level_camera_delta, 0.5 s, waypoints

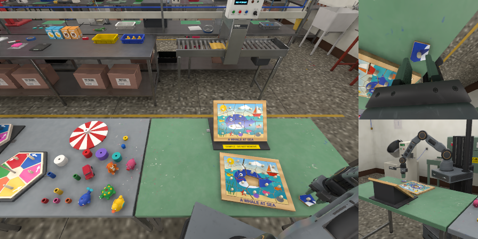R 608 714 196, 0 100 0, 57 0 -82, 34. Base. Camera 776, 0 74 68, 100 0 0

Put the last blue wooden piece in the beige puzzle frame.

R506537501500500500486 B500500500
